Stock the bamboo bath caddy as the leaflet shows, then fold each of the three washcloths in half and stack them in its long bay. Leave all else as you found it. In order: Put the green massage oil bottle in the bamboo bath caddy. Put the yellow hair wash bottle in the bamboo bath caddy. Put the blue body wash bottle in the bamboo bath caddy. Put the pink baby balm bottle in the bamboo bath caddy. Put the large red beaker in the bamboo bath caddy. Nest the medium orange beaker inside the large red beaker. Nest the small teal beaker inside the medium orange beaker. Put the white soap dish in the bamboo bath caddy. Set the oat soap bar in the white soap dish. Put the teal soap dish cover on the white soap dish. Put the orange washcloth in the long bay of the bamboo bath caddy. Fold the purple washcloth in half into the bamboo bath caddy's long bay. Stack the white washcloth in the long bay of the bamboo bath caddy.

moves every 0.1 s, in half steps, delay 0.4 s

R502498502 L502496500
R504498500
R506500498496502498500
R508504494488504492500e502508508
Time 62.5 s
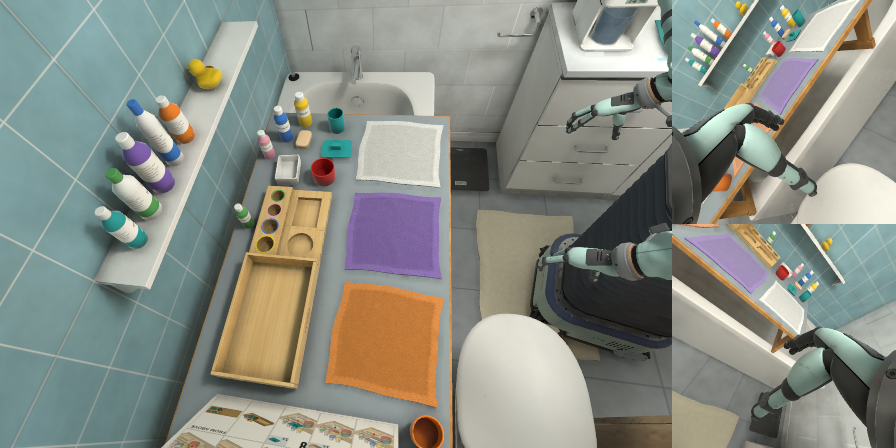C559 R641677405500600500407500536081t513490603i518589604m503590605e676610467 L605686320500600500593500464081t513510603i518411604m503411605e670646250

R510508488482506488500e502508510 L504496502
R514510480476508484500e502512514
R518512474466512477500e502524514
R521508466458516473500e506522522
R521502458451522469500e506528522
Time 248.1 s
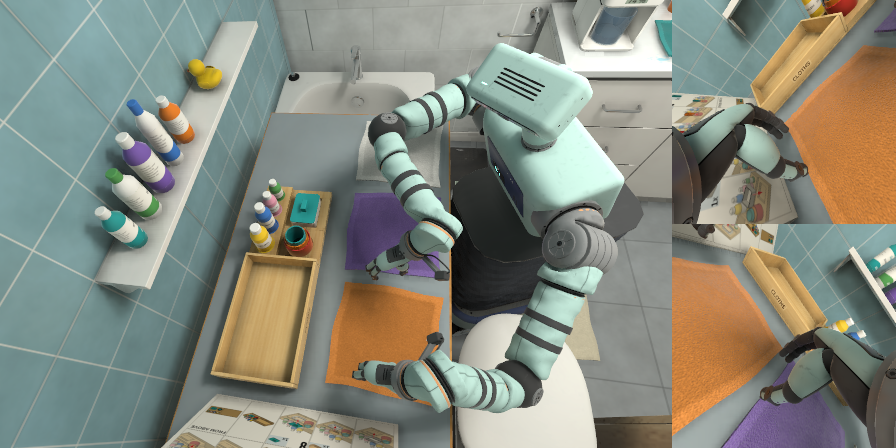C559 R513701326500600501400501493050t513508605i517571605m504571605e518659400 L504700271500600500599500483050t513492605i518429606m503430605e576709269

hold
hold
hold
R502496502
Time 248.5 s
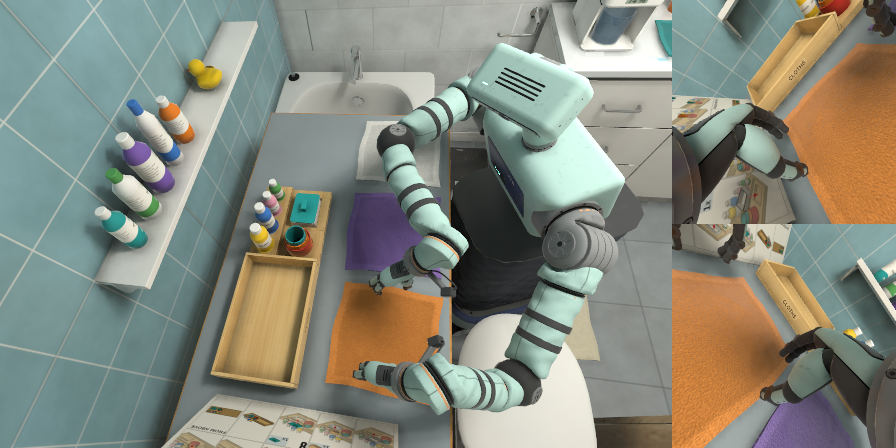C559 R514702318500600501401501490050t513508605i517571605m504571605e521661394 L504702271500600500598500481050t513492605i517429606m503430605e576710269

L502494504
hold
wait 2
R502494502 L502494502
R502492502e498512496 Le488508500
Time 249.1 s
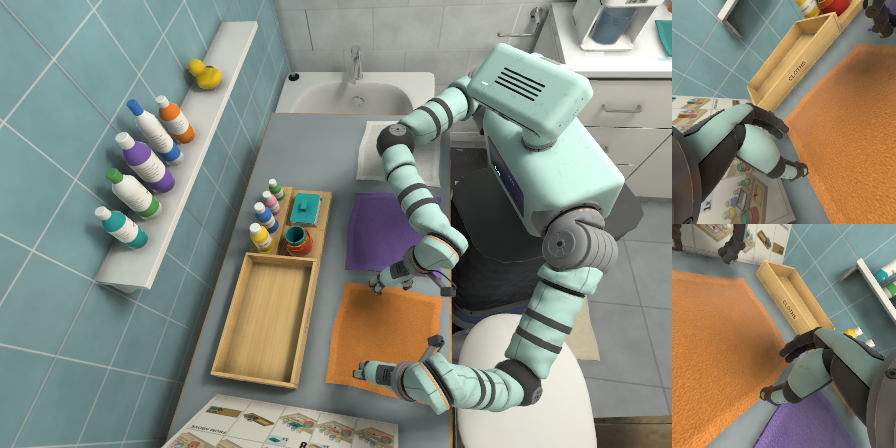C559 R514702318500600500401500490050t513508605i517571605m504571605e521661394 L504702271500600500598500481050t513492605i517429606m503430605e576710269

Re492518496 Le486512492
R500498504e490520496 Le488510482
R502498502e492514496 L500496502e492506482
R502498502e496510496 Le494506490
R504494504e498506498
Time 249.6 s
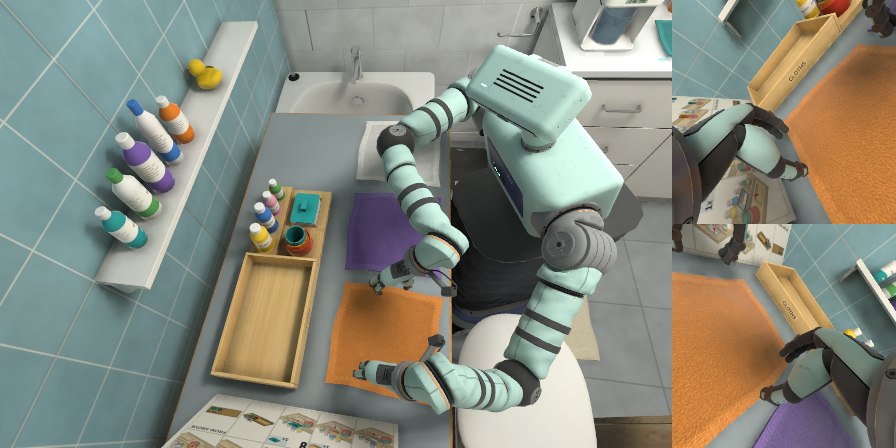C559 R514702318500600500401500490050t513508605i517571605m504571605e521661394 L504702271500600500598500481050t513492605i517429606m503430605e575711269

hold
hold
hold
hold
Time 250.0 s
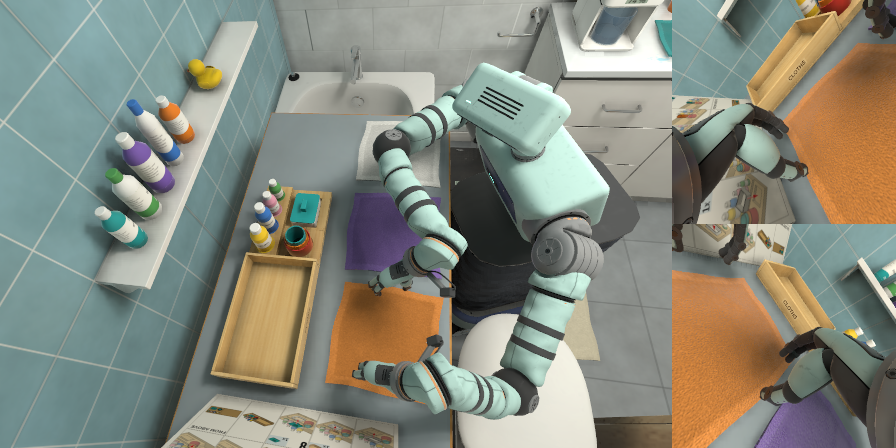C559 R514703318501600500401501490050t513508605i517571605m504571605e519664394 L504702271500600500598500481050t513492605i517429606m503430605e574712265

Le514486486
Le539462467
Le551446459
Le551436461
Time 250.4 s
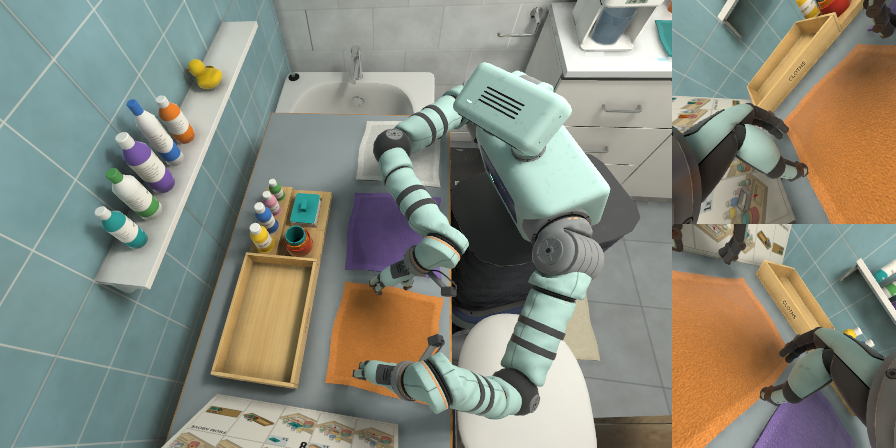C559 R514702318500600500401500490050t513508605i517571605m504571605e519664394 L504702271500600500598500481050t513492605i517429606m503430605e574712265

Le549428467
Le544422475
Le540418481
Le530428489
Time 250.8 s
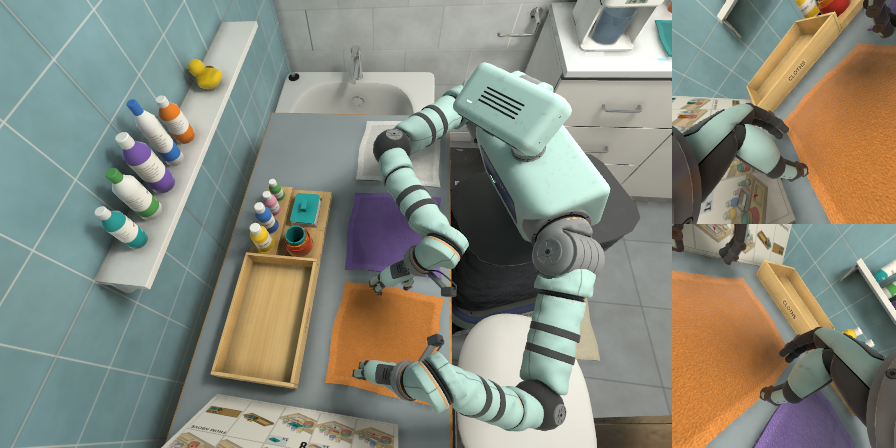C559 R514702318500600500401500490050t513508605i517571605m504571605e519664394 L504702271500600500598500481050t513492605i517429606m503430605e582704259

hold
hold
hold
hold
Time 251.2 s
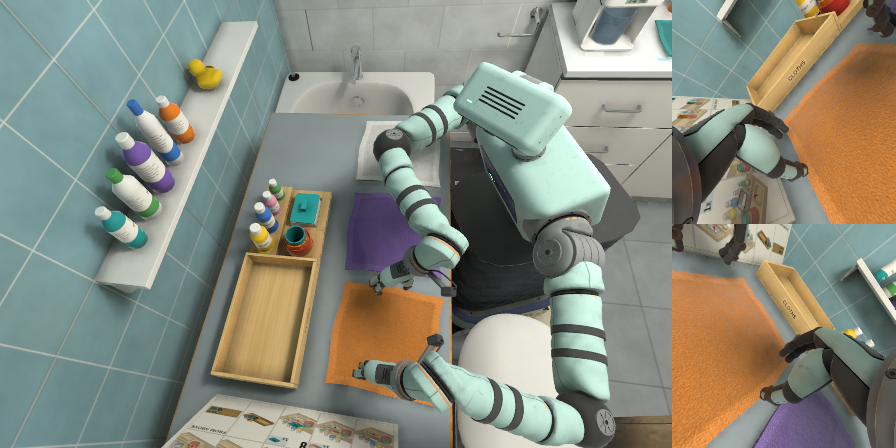C559 R514702318500600500401500490050t513508605i517571605m504571605e519664394 L504702271501600499598499481050t513492605i517429606m503430605e592686252

hold
R502500502 L502500502
R502508502 L502508502
R502518502 L502518502
R500526502 L502526502500502502500
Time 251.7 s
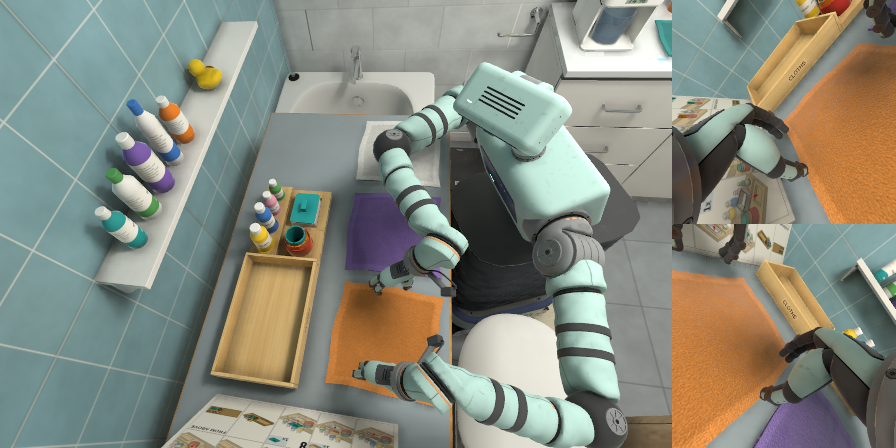C559 R514702318500600500401500490050t513508605i517571605m504571605e519664394 L504702271500600500598500481050t513492605i517429606m503430605e594682252

R500532504 L502530502
R502532504 L502532502
R502530502 L502532502
R502528502 L502528502
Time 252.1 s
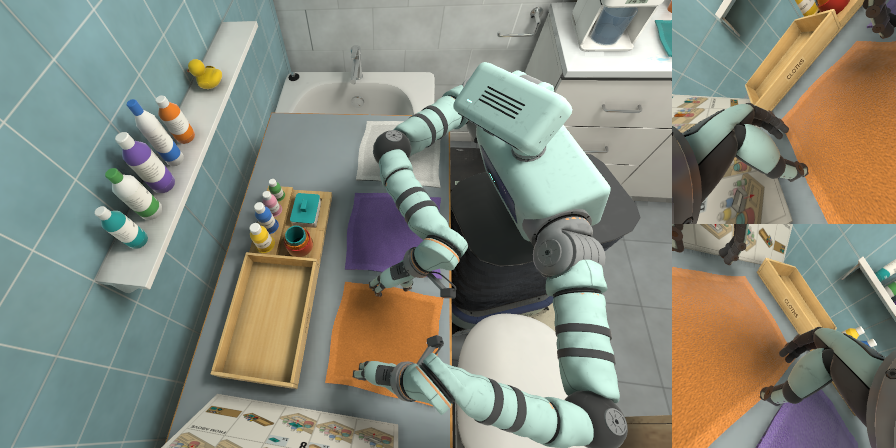C559 R514704318500600500401500490050t513508605i517571605m504571605e519665394 L504704271500600500598500481050t513492605i517429606m503430605e595683252

R502522504 L502520502
R502512504500500502500 L502512502
hold
L502498502
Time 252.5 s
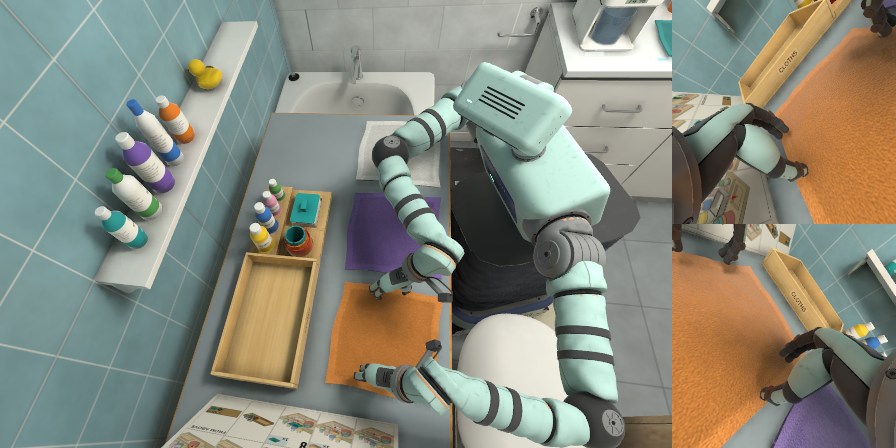C559 R514711318500600500401500490050t513508605i517571605m504571605e518670394 L504711271499600500598501480050t513492605i517429606m503430605e596687252

R502496502
hold
hold
R502498502 L502498502
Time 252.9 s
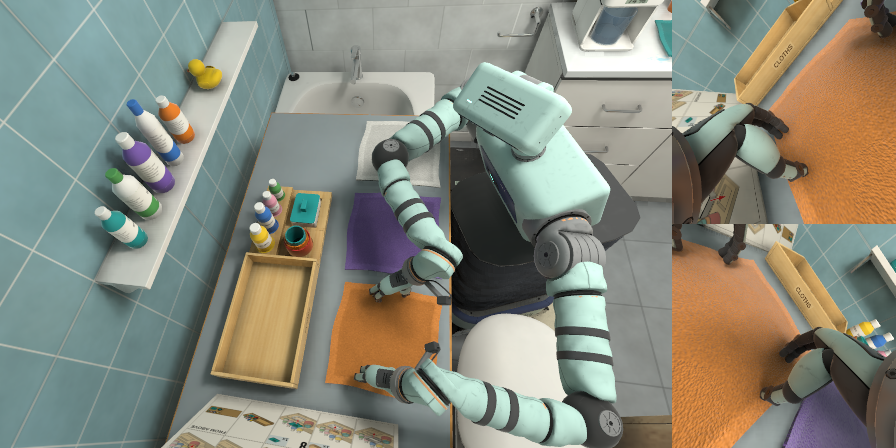C559 R514716318500600500401500490050t513508605i517571605m504571605e518672394 L504716271499600500598501480050t513492605i517429606m503430605e597689252

R502502502
R502502502 L502500502
R502502504
R502502504 L502498502
R502502502 L502498502
R502502502 L504500502
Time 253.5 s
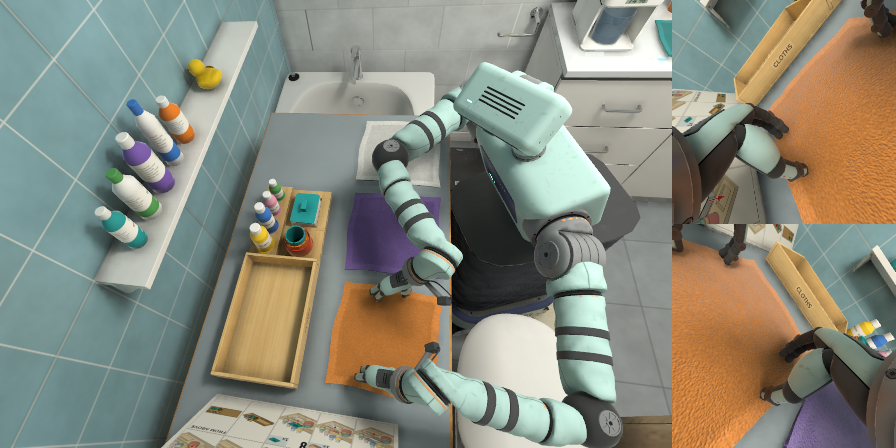C559 R514717318500600500401500490050t513508605i517571605m504571605e518673393 L504716271499600500598501480050t513492605i517429606m503430605e597689252

R502504502
L502500502
Ri501500500
hold
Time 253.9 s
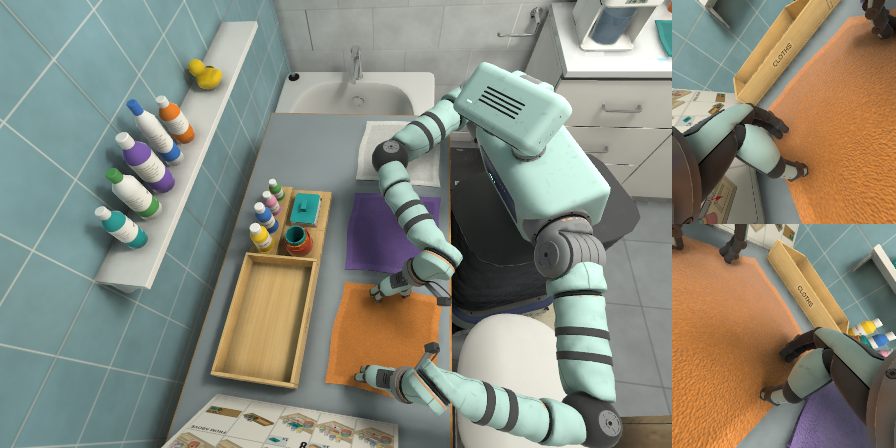C559 R514718318500600500401500490050t513508605i517571605m504571605e518673393 L504717271499600500598501480050t513492605i517429606m503430605e597690252

L500500502
hold
Lt500500499m500499500
hold
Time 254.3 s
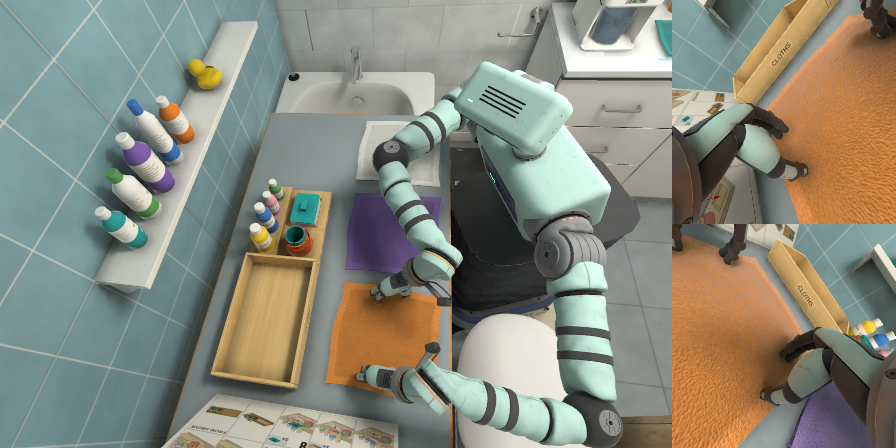C559 R514718318499600500401499490050t512508604i517571605m504571605e518673393 L504718271499600500598501480050t513492605i517429606m503430605e597690252

hold
Lt500499500
hold
Rt501499500
R502504502 L502500502
Rm499499501 Li501499499m500498500
R502502502
Ri501499500 L500502500
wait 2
Li500500501
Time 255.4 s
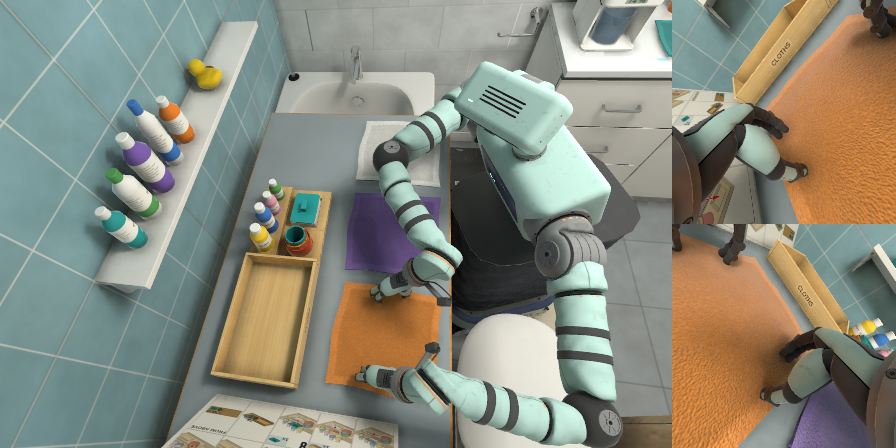C559 R514718318499600500401499490050t513508604i518571605m503571605e518674393 L504718271499600500598501480050t512492604i518429605m503430605e597690252

Lm500498501
Lt500498501
hold
Rt501503500i500497500m500497500 Lt500496500i500503500m500502500
Rt500505500i500495500m500495500 Li500505500m500505500
hold
Ri500495500 L502500502t500495500m500505500
Rt500505500i500495500m500499500 Li500505500m500505500
Lt500495500m500505500
Rt500501500i500495500 Lt500495500i500505500m500505500
Ri499495500m500499500 L502502502i500505500m500505500
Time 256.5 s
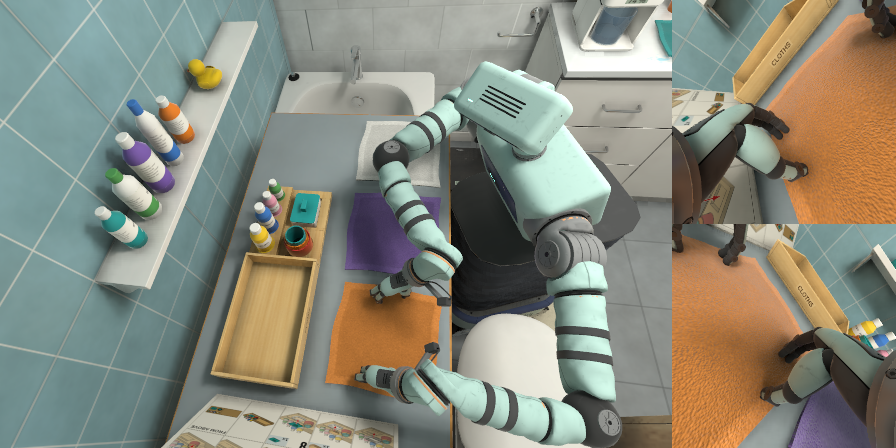C559 R514718318499600500401499490048t512508604i518568605m503570606e518674393 L504718271499600500598501480048t513492604i518432606m504431605e597690252

Ri499495500 Lt500495500i500506500m500506500
Ri500494500 Li500506500
Ri500494500 Li500506500m500506500
Ri500493500 Lt500495500i500507500m500501500
Rt501505500i500495499m500498500 L502502500i500507499m500500499
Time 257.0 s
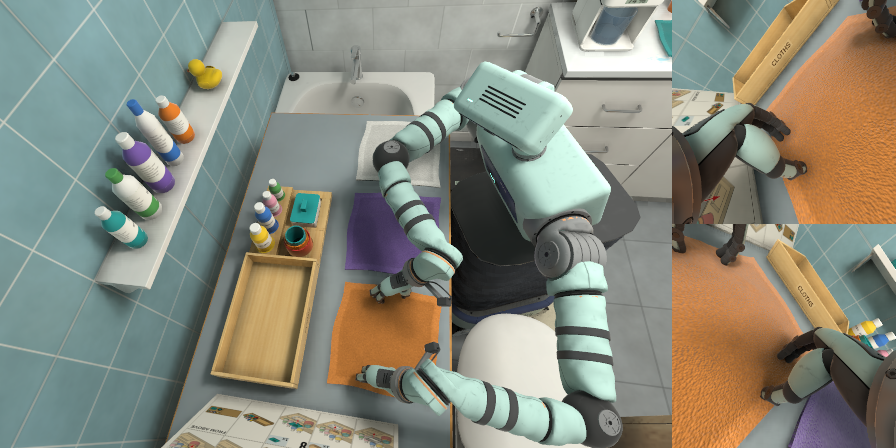C559 R514718318499600500401499490046t512509604i518564605m503571606e518674393 L504718271499600500598501480042t513489605i518435606m503434606e597690252

Rt501516498i499488497m500494499 Lt500495500i500508499
Rt502527495i499482494m500491498 L502500500t500494499i499508499
Rt502529493i499481494m500489498 L502500500
Rt502523493i500485495m500489498 L502502500t500493499i499507499
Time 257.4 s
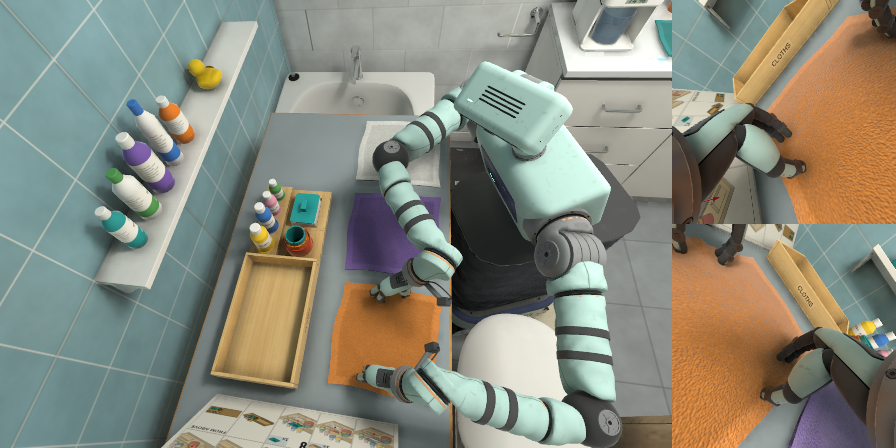C559 R514718318499600500401499490045t512508604i518562606m503570605e518673393 L504718272499600500598501480037t512488605i518440606m503436606e597690252

Rt501514495i500490497m500490498 Lt500495500i500507499
R502502504t501512496i500489497m500491499 Lt500495500i500502499
Rt501514495i499488496m500493499 Lt500495500
Rt501515495i499487496m500494500 Lt500495500
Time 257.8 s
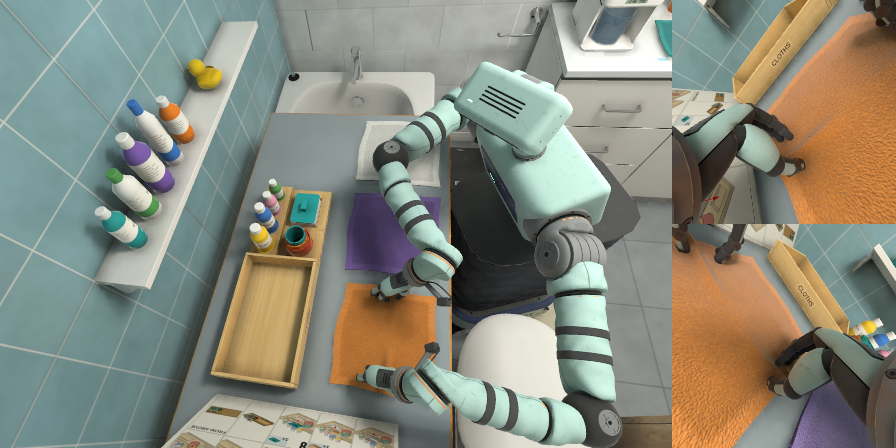C559 R514718318499600500401499490015t514528602i517547602m504564604e518674393 L504718271499600500598501480031t512485605i518446606m503436605e597690252

Rt501516494i499486495m500494499 Lt500494500
R502504502t501517493i499485494m500494499 Lt500494500i500501500
Rt501519492i498484494m500494499 Lt500496500
Lt501488497i499508498m500503500
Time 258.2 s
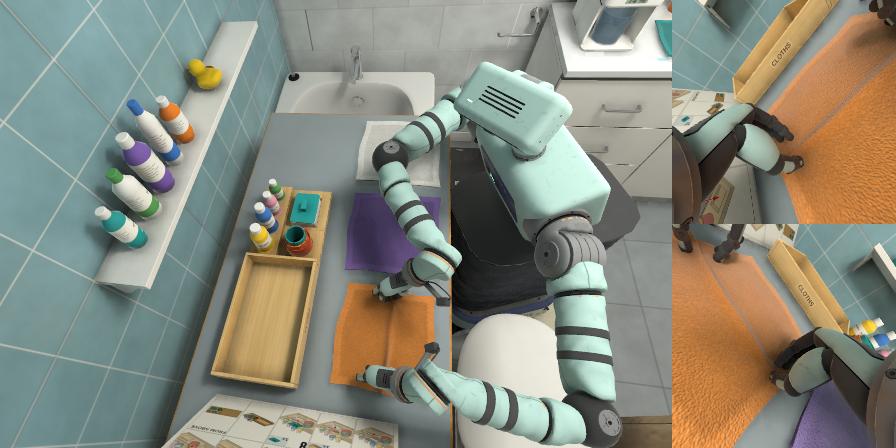C559 R514718318499600500401499490007t514531601i518546603m504555603e518674394 L504718271499600500598501480028t513482605i518446606m503437605e597690252

R504504502i496484493m500494498 Lt502478493i499515495m500507499
Rt502521491i498482493m501494498 L500500502t503470488i499519492m500510497
R502502504 Lt502477491i499515494m500509498
Rm500494498 L502500500
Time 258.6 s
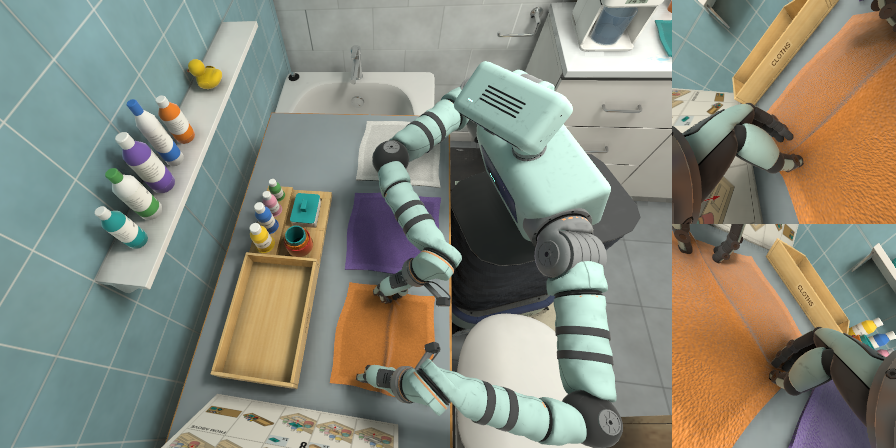C559 R514718318499600500401499490005t515531602i520545604m503552603e518674394 L504718271499600500598501480027t513480605i518445606m503436605e597690252

Rt502523490i497482492m500494498 Li499512495
Rt503524490m500494498 Lt502481492i500514495m500503500
R504504504i497481491 Lt502481491i500515494m500504499
R504504502m500494498 Lt502480491
